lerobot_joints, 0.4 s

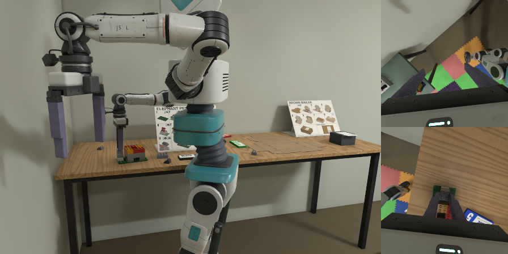R joints 65 25 -72 82 67 -92 13, 514 -122 862, 2 2 -100, 64 -77 0, 31. L joints 53 130 -55 106 113 -89 -18, 185 597 1092, 0 0 -100, 0 -100 0, 128. Torso joints 399. Base. Camera -221 1113 1257, 26 -95 -20, -96 -27 1
{"right_j1.pos": 65.3, "right_j2.pos": 25.0, "right_j3.pos": -72.0, "right_j4.pos": 82.4, "right_j5.pos": 66.7, "right_j6.pos": -92.1, "right_j7.pos": 13.1, "right_grip.pos": 24, "left_j1.pos": 53.5, "left_j2.pos": 130.4, "left_j3.pos": -54.5, "left_j4.pos": 105.5, "left_j5.pos": 113.4, "left_j6.pos": -89.5, "left_j7.pos": -17.7, "left_grip.pos": 100, "t1.pos": 399.3, "forward.pos": 0.0, "left.pos": 0.0, "turn_left.pos": 0.0}

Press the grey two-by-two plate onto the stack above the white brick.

{"right_j1.pos": 64.9, "right_j2.pos": 24.8, "right_j3.pos": -72.2, "right_j4.pos": 81.7, "right_j5.pos": 66.3, "right_j6.pos": -91.6, "right_j7.pos": 12.8, "right_grip.pos": 0, "left_j1.pos": 53.3, "left_j2.pos": 130.2, "left_j3.pos": -54.3, "left_j4.pos": 105.4, "left_j5.pos": 113.4, "left_j6.pos": -89.6, "left_j7.pos": -17.6, "left_grip.pos": 100, "t1.pos": 398.7, "forward.pos": 0.0, "left.pos": 0.0, "turn_left.pos": 0.0}
